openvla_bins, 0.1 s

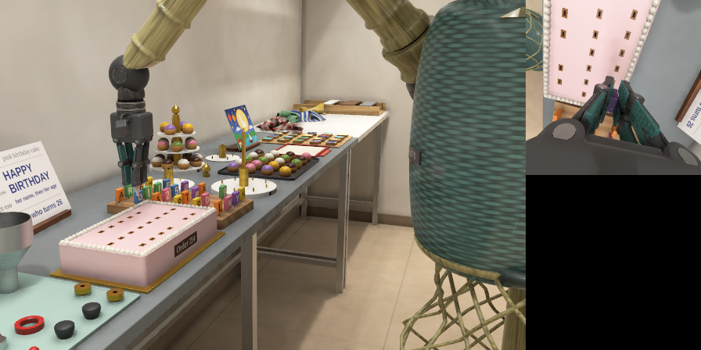R -294 3 1224, 0 97 23, -94 -8 34, 11. Base. Camera 447, 0 -97 -23

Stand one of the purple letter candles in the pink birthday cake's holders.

128 135 130 128 128 128 0 128 128 128
